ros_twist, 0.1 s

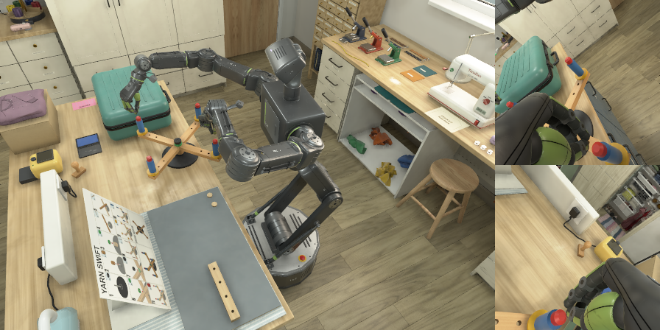R 643 -350 209, -1 0 -100, 90 44 -1, 0, tips 16 42 124, 24 51 125, 7 50 125, -10 42 60, -22 40 55. L 332 -82 220, -1 0 -100, -14 99 0, 0, tips 17 -44 123, 24 -54 125, 5 -48 124, -10 -42 60, -21 -40 54. Base. Camera 533 998 1150, -21 -66 -72, -95 31 0

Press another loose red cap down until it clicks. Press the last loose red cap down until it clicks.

right_twist: {linear: {x: 0.000, y: 0.000, z: 0.000}, angular: {x: 0.00, y: 0.00, z: 0.00}}
right_gripper: {position: 0.000}
right_thumb: {thumb_x: 0.000, thumb_y: 0.000, thumb_z: 0.000}
right_index: {index_x: 0.000, index_y: 0.000, index_z: 0.000}
right_middle: {middle_x: 0.000, middle_y: 0.000, middle_z: 0.000}
right_ring: {ring_x: 0.000, ring_y: 0.000, ring_z: 0.000}
right_little: {little_x: 0.000, little_y: 0.000, little_z: 0.000}
left_twist: {linear: {x: 0.000, y: 0.000, z: 0.000}, angular: {x: 0.00, y: 0.00, z: 0.00}}
left_gripper: {position: 0.000}
left_thumb: {thumb_x: 0.000, thumb_y: 0.000, thumb_z: 0.000}
left_index: {index_x: 0.000, index_y: 0.000, index_z: 0.000}
left_middle: {middle_x: 0.000, middle_y: 0.000, middle_z: 0.000}
left_ring: {ring_x: 0.000, ring_y: 0.000, ring_z: 0.000}
left_little: {little_x: 0.000, little_y: 0.000, little_z: 0.000}
cmd_vel: {linear: {x: 0.000, y: 0.000}, angular: {z: 0.00}}
